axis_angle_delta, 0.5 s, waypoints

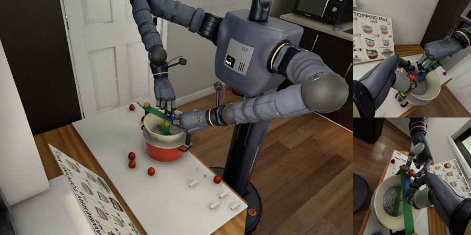R 401 -69 213, 0 0 -100, 28 96 0, 16, tips 15 31 124, 24 62 125, 6 63 125, -10 41 57, -22 41 51. L 392 9 224, -18 -78 -60, -98 22 0, 19, tips 16 -29 124, 25 -61 126, 7 -64 126, -10 -43 56, -22 -42 51. Camera 925 634 827, -51 -63 -59, -80 59 6

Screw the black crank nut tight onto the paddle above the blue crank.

right position: 0.1 0.0 0.0; rotation: 0.00 0.01 -1.00 34.7; gripper: 0.1; thumb: 0.1 1.0 -0.2; index: -0.2 -0.6 -0.1; middle: 0.0 -0.6 -0.2; ring: 0.0 0.2 -0.1; little: 0.0 0.0 0.0
left position: 0.0 0.0 0.1; rotation: 0.21 -0.15 -0.97 0.2; gripper: 0.4; thumb: 0.0 -1.5 -0.4; index: -0.2 1.0 -0.3; middle: 0.0 0.7 -0.2; ring: 0.0 0.0 0.0; little: 0.0 0.0 0.0
